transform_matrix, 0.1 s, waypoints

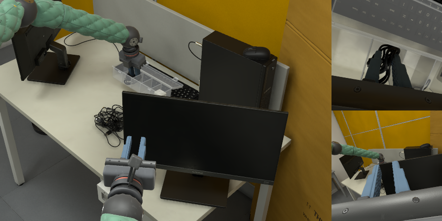R 586 129 556, 10 99 4, 100 -10 0, 22. L 536 1054 84, 9 10 -99, 80 -59 1, 20. Camera 638 -735 1373, 1 77 -64, 100 -1 1
right matrix: -0.004 0.995 0.100 0.586 -0.036 -0.100 0.994 0.129 0.999 0.001 0.036 0.556; gripper: 0.022
left matrix: 0.587 0.804 0.089 0.536 0.798 -0.594 0.100 1.054 0.133 0.013 -0.991 0.084; gripper: 0.020

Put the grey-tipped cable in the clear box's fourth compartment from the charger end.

right matrix: -0.010 0.995 0.098 0.587 -0.036 -0.098 0.995 0.129 0.999 0.007 0.036 0.555
left matrix: 0.509 0.847 0.152 0.537 0.834 -0.529 0.158 1.054 0.215 0.046 -0.976 0.071; gripper: 0.023
